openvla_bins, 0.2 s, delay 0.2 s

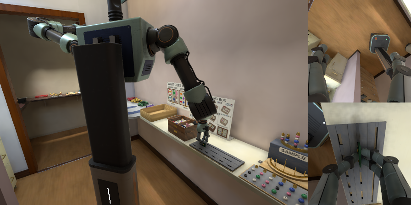R 328 267 966, 11 95 30, 85 -24 47, 2, tips 0 -9 146, 12 11 146, -12 9 147. L -526 -331 1152, 5 96 26, 95 4 -31, 126, tips 0 75 145, 12 -74 147, -12 -74 147. Base. Camera 569, -5 -96 -26

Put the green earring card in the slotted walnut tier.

127 111 125 128 128 128 0 128 138 124 128 125 125 128 120 125 128 128 128 128 128 128 255 128 128 128 128 128 128 128 128 128 128 128 128
